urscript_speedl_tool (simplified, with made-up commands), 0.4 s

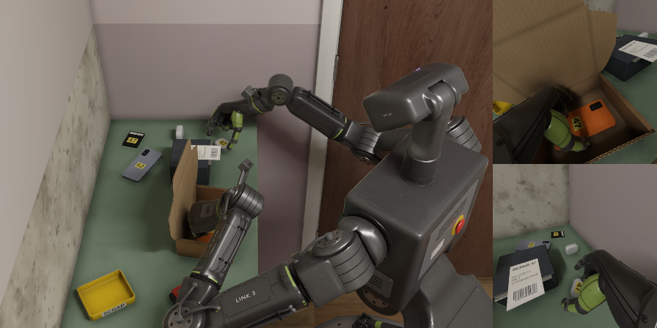R -74 1187 1347, -39 83 -40, -71 1 70, 43, tips 15 7 124, 15 87 125, 6 43 74, -10 40 66, -21 39 60. L -89 1208 1053, 8 95 30, 98 -2 -20, 48, tips 15 -3 124, 15 -90 125, 6 -43 74, -10 -41 65, -22 -40 58. Base. Camera 2001, 0 69 72, 100 0 0

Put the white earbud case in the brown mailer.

right: speedl(in_tool([-0.050, 0.004, 0.031, 0.03, 0.00, -0.05]), a=5)
right: rq_move(141)
right: set_thumb([0.000, 0.000, 0.000])
right: set_index([0.000, 0.000, 0.000])
right: set_middle([0.000, 0.000, 0.000])
right: set_ring([0.000, 0.000, 0.000])
right: set_little([0.000, 0.000, 0.000])
left: speedl(in_tool([0.000, 0.000, 0.000, 0.00, 0.00, 0.00]), a=5)
left: rq_move(126)
left: set_thumb([0.000, 0.000, 0.000])
left: set_index([0.000, 0.000, 0.000])
left: set_middle([0.000, 0.000, 0.000])
left: set_ring([0.000, 0.003, 0.004])
left: set_little([0.001, 0.003, 0.004])
set_base([0.000, 0.000, 0.000])
